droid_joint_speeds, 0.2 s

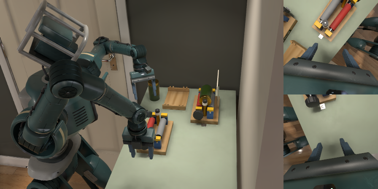R joints 146 9 -147 121 -35 35 144, 357 -79 138, 1 10 -99, 100 0 1, 58. L joints 112 103 -102 140 102 -83 -26, 280 310 148, 14 -28 -95, -90 -43 -1, 82. Torso joints 383. Base. Camera 635 -919 957, -25 81 -53, 97 23 -9

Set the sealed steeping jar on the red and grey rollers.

[-0.01, 0.04, 0.01, -0.06, -0.31, 0.36, 0.20, 0.47, 0.06, 1.23, 0.09, -0.20, 0.12, 0.05, -0.59, 0.26, 0.001, 0.000, 0.000, 0.00]
